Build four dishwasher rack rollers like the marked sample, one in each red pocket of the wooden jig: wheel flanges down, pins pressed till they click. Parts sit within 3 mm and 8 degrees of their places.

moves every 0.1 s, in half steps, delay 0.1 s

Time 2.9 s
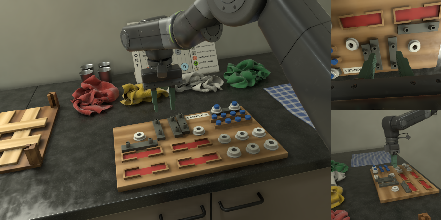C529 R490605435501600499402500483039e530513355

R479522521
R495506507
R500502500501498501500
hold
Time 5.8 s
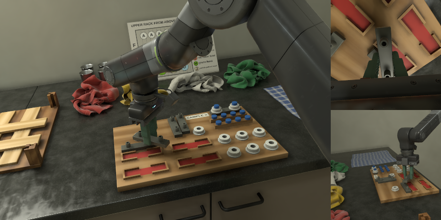C529 R480618413500600500459500409025e523511346

R489508419500426500500
R492522434500442500500
R495532456499460501500
R498522477499480501500
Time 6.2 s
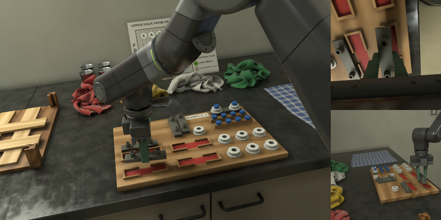C529 R477621397500600500511500401025e521506338

R500508492
hold
hold
hold
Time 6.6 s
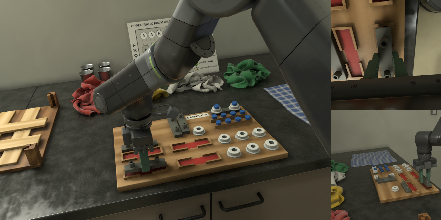C529 R477624394500600500520500402025e520506337

hold
R503496497
hold
R503496497
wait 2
R500502497
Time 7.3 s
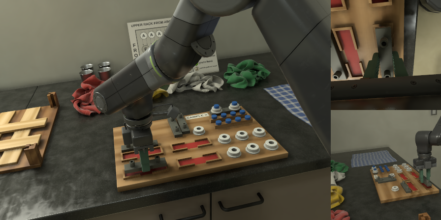C529 R477624394500600500519500402025e520506337

R500508497
R501510499
R501508499
R503506497
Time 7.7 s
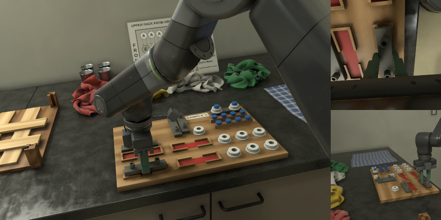C529 R477626394500600500519500402025e520507338

R503510497
hold
hold
hold
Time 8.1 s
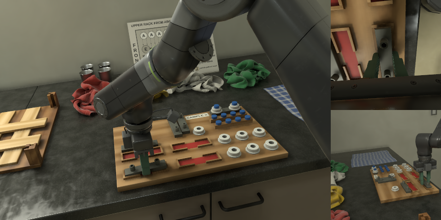C529 R477627394500600500520500402025e519507338

R499500499
R499498499
R499498496
hold
R503502497
R504506499
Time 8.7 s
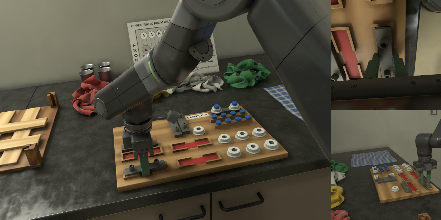C529 R477627394500600500520500402025e519507338

R504504499
R504500499
hold
hold
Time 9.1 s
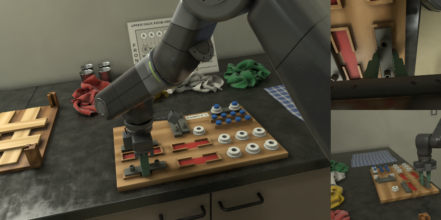C529 R477627394499600500519500402025e519508338

R503500497501500499514
R503500497501500499512
hold
hold
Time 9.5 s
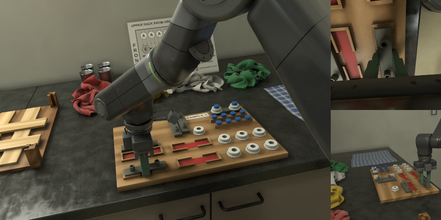C529 R477627394499600500519500402035e519508338

R501482501
R500458506
R496448525
R488460556500502500500
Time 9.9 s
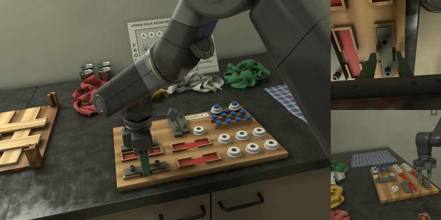C529 R477624395500600500519500402037e520506337

R482478585
R480492601500502500503
R482498591500504500500
R486500566
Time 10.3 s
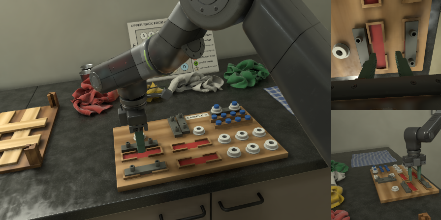C529 R473618411500600500518500402037e519513345

R492498536
R498496513
hold
R501498499
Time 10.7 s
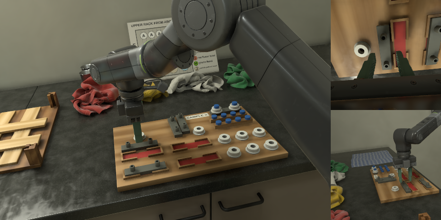C529 R471618421500600500517500401040e517520351

hold
hold
hold
R501524499
R501546499
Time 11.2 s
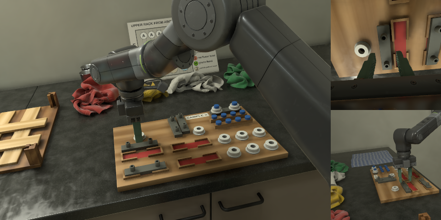C529 R471619421500600500517500401040e517520351

R501546499
R501526499
R503512497
hold
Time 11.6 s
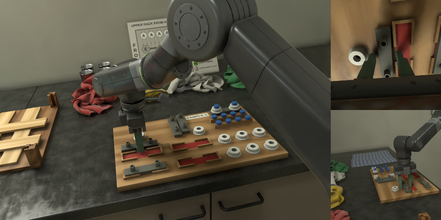C529 R471627421500600500517500401040e516524353

hold
R500496497500500500460
hold
R501498499
hold
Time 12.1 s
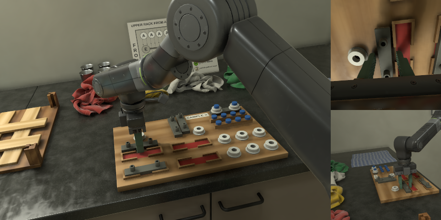C529 R471627421500600500517500401040e515524353

hold
hold
R501494499
R501480499
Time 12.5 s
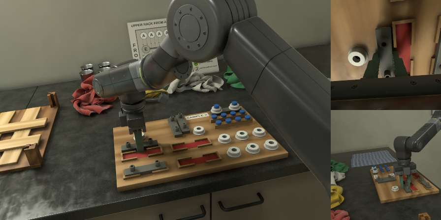C529 R471627421500600500517500401025e515524353

R502468496
R507474481500498500500
R511490464500496500500
R512500457
